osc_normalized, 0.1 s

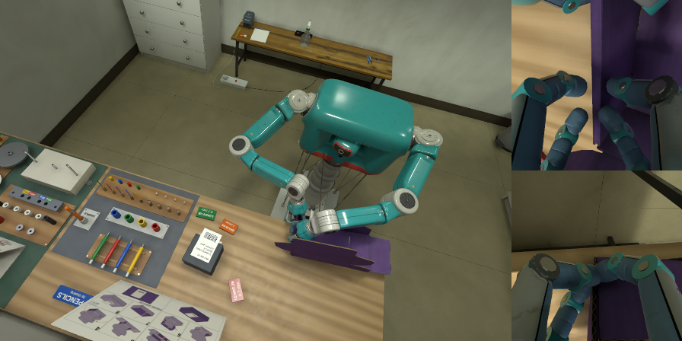R 447 -98 27, 18 26 -95, 56 77 31, 5, tips 0 -4 115, 6 0 117, 0 14 119, -11 0 120. L 542 -93 81, 5 -31 -95, -78 59 -23, 26, tips 0 20 123, 20 0 123, 0 -20 123, -12 0 119. Base. Camera 920 -202 1077, -51 -12 -85, -36 93 8

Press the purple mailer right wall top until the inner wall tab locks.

[0.000, 0.000, 0.000, 0.000, 0.000, 0.000, 1.00, 0.000, -0.008, 0.008, 0.019, 0.000, 0.019, 0.000, 0.019, 0.019, -0.019, 0.000, 0.019, -0.006, 0.007, 0.011, 0.000, 0.000, 0.000, 0.58, 0.000, 0.000, 0.000, 0.000, 0.000, 0.000, 0.000, 0.000, 0.000, -0.015, 0.000, 0.003, 0.000, 0.000, 0.000]
